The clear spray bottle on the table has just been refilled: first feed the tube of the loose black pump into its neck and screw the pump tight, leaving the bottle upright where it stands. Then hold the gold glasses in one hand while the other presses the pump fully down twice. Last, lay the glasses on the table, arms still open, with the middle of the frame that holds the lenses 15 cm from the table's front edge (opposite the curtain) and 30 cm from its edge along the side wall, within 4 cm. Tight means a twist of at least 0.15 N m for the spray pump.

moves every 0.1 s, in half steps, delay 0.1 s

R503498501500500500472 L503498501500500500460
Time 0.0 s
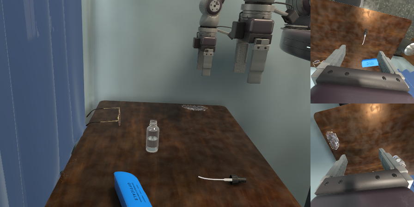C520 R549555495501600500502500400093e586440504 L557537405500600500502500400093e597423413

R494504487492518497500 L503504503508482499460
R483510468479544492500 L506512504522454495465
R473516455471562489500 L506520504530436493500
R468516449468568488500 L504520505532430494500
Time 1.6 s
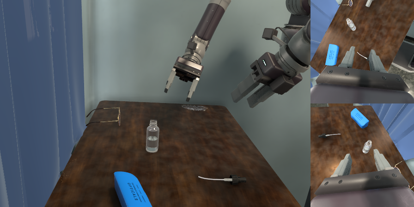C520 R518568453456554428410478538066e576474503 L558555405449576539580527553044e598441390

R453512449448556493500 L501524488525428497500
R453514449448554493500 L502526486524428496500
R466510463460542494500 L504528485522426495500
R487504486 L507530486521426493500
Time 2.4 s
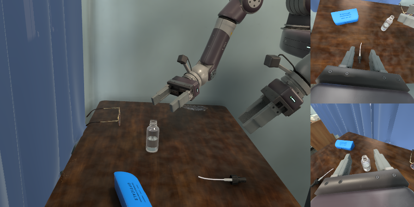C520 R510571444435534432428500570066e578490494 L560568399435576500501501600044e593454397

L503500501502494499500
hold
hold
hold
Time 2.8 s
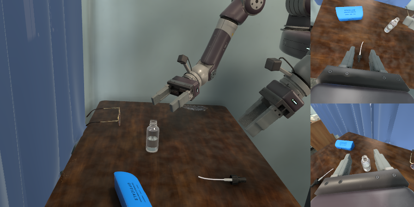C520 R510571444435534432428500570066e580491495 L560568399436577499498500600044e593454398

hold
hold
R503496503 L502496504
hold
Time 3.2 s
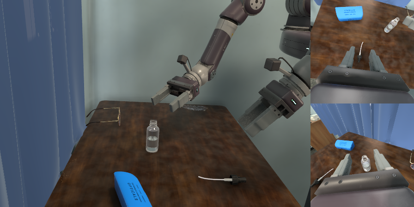C520 R510571444435534432428500570066e580491495 L560568399436577499498500600044e593454398

hold
hold
R501502502 L501502502
R501514502e500516500 L501514502e498516501
R503530501e500530500 L503530501e498532501
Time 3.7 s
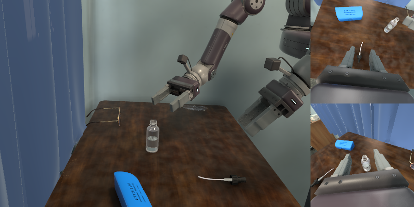C520 R510571444435534432428500570066e580492495 L560569399436577499498500600044e593456398

R503544501e499544498 L503542501e498544501
R503548501e500550500 L503548501e497550499
R501550502e500552500 L503550501e497552499
R501546502e500548500 L503546501e498548501
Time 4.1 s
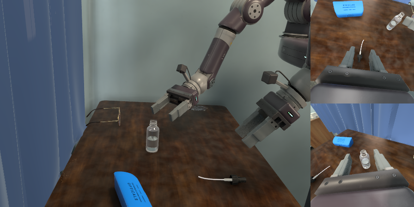C520 R510581444435534432428500570066e580503495 L560579399436577499498500600044e592466398

R503542501e500544500 L501542502e499544503
R503542503e502544499 L501542502e499544503
R503540501e500542500 L503540501e499542503
R501538502e500540500 L503538501e501540502
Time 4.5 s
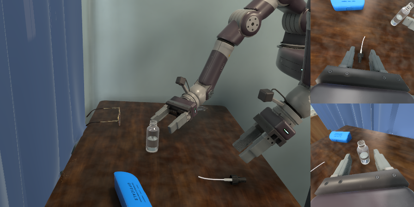C520 R510592444435534432428500570066e580512495 L560589399436577499498500600044e592476398

R501534502e500536500 L503534501e501536502
R501524502e502526499 L501524502e504528505
R503512501e503516501 L501512502e504514505
Re502504499 Le501504502
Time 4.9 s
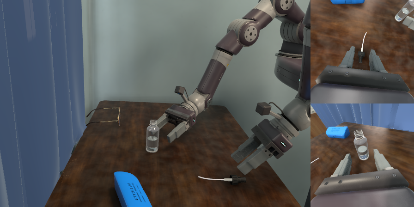C520 R510598444435534432428500570066e580518495 L560595399436577499498500600044e593481398

L503498501
hold
hold
R487506491 L496520502
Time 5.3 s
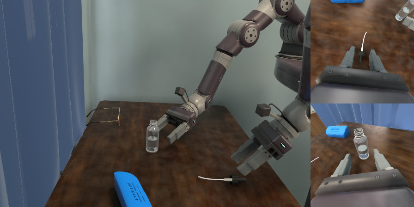C520 R510598444435534432428500570066e580518495 L560595399436577499498500600044e593481398

R475512478 L493540503500498500500
R470516472 L493546503
R473512475 L497538503
R479506479 L499530503
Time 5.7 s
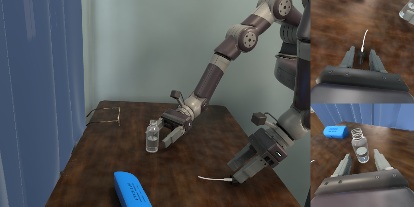C520 R504601439435534432428500569066e578524493 L559603400436577499497500600044e589490398

R484502483500500500469 L501524502498500501478
R490502492e507518497 L501514502
hold
hold
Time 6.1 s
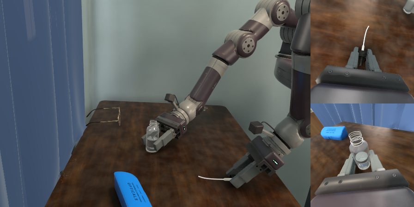C520 R501601436435534432428500569038e579528492 L558607400435576498497500600025e588494398

L500500500
R500500500500500500496 L497472503495508498496
L491442509487518501500
L483430516477530502500
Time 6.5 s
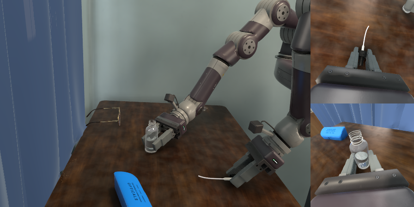C520 R501601436435534432428500569038e579528492 L557601401436577499503504600025e590488399

L478432523469544503500
L473438528462552504500
L471440528459556506500
L469442529457558506500
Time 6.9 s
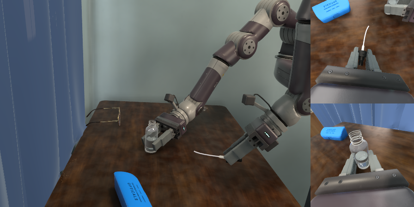C520 R501601436435534432428500569038e579528492 L553590405434575502533526591025e594475406

L467444528455558507500
L467444530452558506500
L467444530453558508500
L469444529453558508500
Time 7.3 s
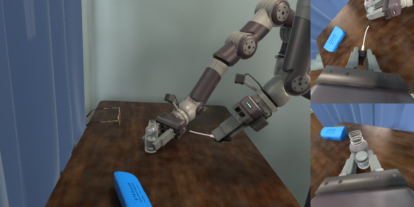C520 R501601436435534432428500569038e579528492 L544576411433574507567556549025e599466412

L468444527454558510500
L467444528452558511500
L467446530452556511500
L466448531452556511500
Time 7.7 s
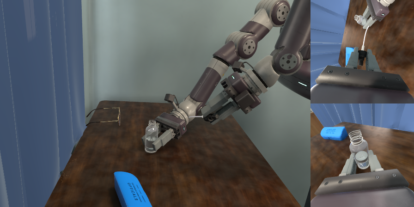C520 R501601436435534432428500569038e579528492 L537565417431572511572569496025e605460416

L464454532451556513500
L462464533451556513500
L459470536451556513500
L456478538452554515500
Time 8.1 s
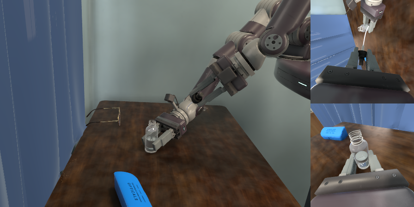C520 R501601436435534432428500569038e579528492 L528557423431571514553563444025e607458419

L452486539453554517500
L450492540453554517500
L447496544450554516500
L447498544451552518500
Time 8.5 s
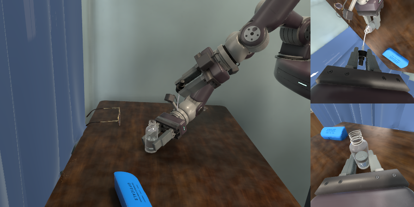C520 R501601436435534432428500569038e579528492 L517556432430569518516540410025e602462422

L447498544452552520500
L446498542450552520500
L450498540454548519500
L469498525470530511500
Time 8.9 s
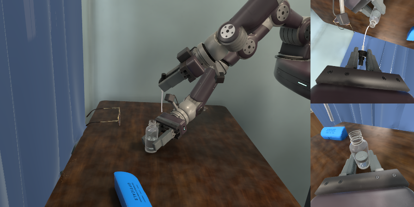C520 R501601436435534432428500569038e579528492 L506556439429567521480509403025e597469425

L492498510489512505500
L501498502
R503500501
L501502497
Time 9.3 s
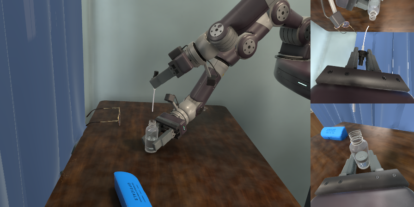C520 R501601436435534432428500569038e579528492 L503556442428566522470500405025e596469425

L502512495
L504524489
L504532489
L503532492
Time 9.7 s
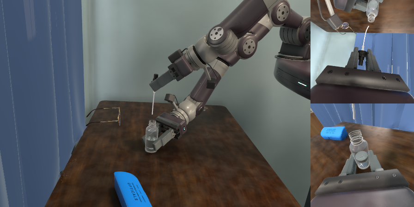C520 R501601436435534432428500569038e579528492 L504560440429566522470500405025e595473424

L501538493499498498500
L501544493
L501550493
L501554493
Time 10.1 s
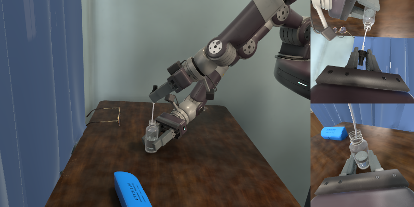C520 R501601436435534432428500569038e579527492 L503569438429567522471500404025e592480424

L500554496
L501550497
L502530499
hold
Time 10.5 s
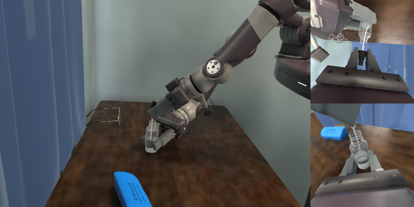C520 R501601436435534432428500569038e579527492 L503580437429567522471500404025e590489424

hold
hold
L502508504498500496500
L502516504497502493500
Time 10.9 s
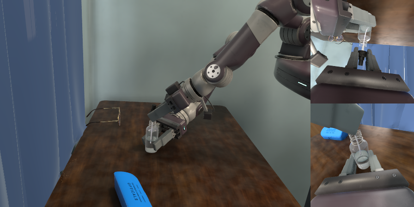C520 R501601436435534432428500569038e579527492 L504581438430568521471500404025e590489424

L502516504496506495500
L503512501497512499500e489510494
L503510501500524500500e481510482
L503508501500534500500
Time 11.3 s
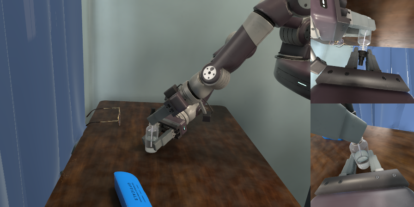C520 R501601436435534432428500569038e579528492 L503584438433570525464499407025e587490422

L503508501499538498500
L505508502499542498500
L505504502500550500500
L505502502498556501500
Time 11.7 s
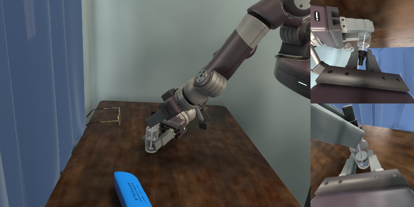C520 R501602436435534432428500569038e579527492 L503585438446570547434500425025e579491416

L505504502498558501500
L506504499498554501500
L506504499497534499500
hold
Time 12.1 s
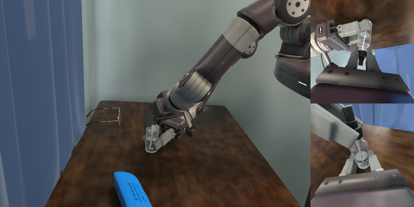C520 R501602436435535432428500569038e579527492 L503585438465569563413499451025e572496410

hold
R499500503500502500500
hold
hold
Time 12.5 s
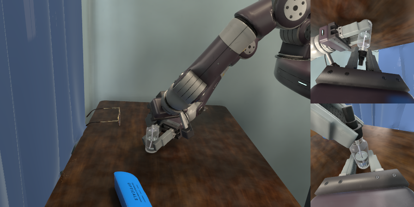C520 R501602436435534432428499569038e579527492 L504585438466569563412499453025e572496410

R500500500 L504504500499500498511
hold
hold
R501500502
